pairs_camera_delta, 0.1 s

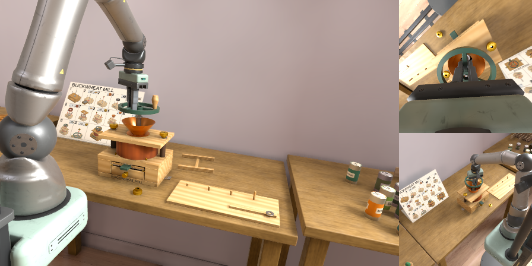R -240 -93 1008, -10 95 29, -74 -27 62, 10. Base. Camera 499, 10 -95 -30

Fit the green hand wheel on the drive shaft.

position x=-1 y=+4 z=+2 rotation rx=+0.2 ry=+0.1 rz=-0.2 grip=-10
